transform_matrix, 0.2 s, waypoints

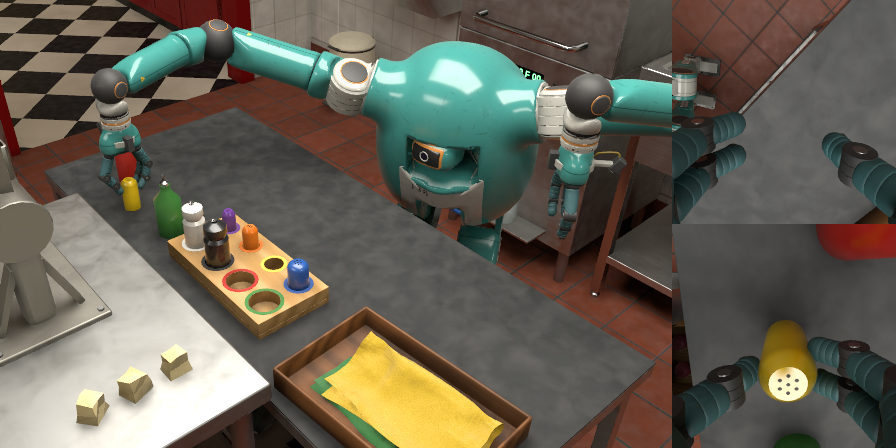R 427 -640 62, 0 0 -100, -91 42 0, 28, tips 0 -22 145, 12 23 147, -12 23 146. L 437 268 185, 1 0 -100, 98 17 1, 49, tips 0 34 145, 12 -33 146, -12 -33 146. Base. Camera 1552 228 902, -78 -26 -57, -33 95 0
right matrix: -0.424 -0.906 0.000 0.427 -0.906 0.424 0.000 -0.640 -0.001 0.000 -1.000 0.062; gripper: 0.028; thumb: 0.000 -0.022 0.145; index: 0.012 0.023 0.147; middle: -0.012 0.023 0.146
left matrix: -0.172 0.985 0.010 0.437 0.985 0.172 -0.003 0.268 -0.005 0.010 -1.000 0.185; gripper: 0.049; thumb: 0.000 0.034 0.145; index: 0.012 -0.033 0.146; middle: -0.012 -0.033 0.146
base: 0.000 0.000 0.000

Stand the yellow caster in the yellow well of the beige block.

right matrix: -0.424 -0.905 0.002 0.427 -0.905 0.424 0.000 -0.640 -0.001 -0.001 -1.000 0.080; gripper: 0.013; thumb: 0.000 -0.012 0.142; index: 0.012 0.015 0.144; middle: -0.012 0.016 0.144
left matrix: -0.172 0.985 0.011 0.437 0.985 0.172 -0.003 0.268 -0.005 0.010 -1.000 0.185; thumb: 0.000 0.033 0.145; index: 0.012 -0.032 0.146
